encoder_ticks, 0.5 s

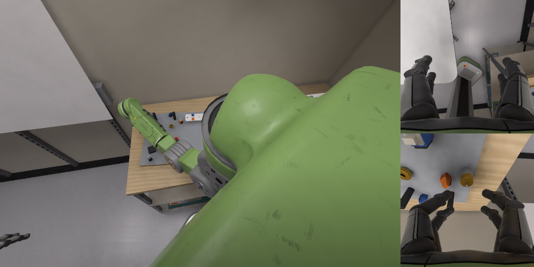R joints 8 15 32 57 136 96 94, 663 -347 94, 35 -31 -88, 66 75 0, 56, tips 19 -36 146, 18 36 147, -18 36 147, -18 -36 146. L joints 16 -3 74 47 106 163 -149, 515 323 201, 0 0 -100, 52 -85 0, 126, tips 18 74 147, 18 -74 147, -18 -74 147, -18 74 147. Torso joints 803. Base. Head -56 55. Camera 75 -60 779, 32 -48 -82, -83 -56 0
2142,2220,2412,2693,3594,3138,3114,56,19,-36,146,18,36,147,-18,36,147,-18,-36,146,2233,2017,2889,2583,3259,3907,357,126,18,74,147,18,-74,147,-18,-74,147,-18,74,147,803,0,0,2048,1410,2674

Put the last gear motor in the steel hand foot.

2142,2231,2362,2672,3621,3065,3160,9,19,-17,147,18,16,146,-18,16,146,-18,-16,146,2233,2017,2890,2583,3259,3907,357,126,18,74,147,18,-74,147,-18,-74,147,-18,74,147,803,0,0,2048,1411,2674
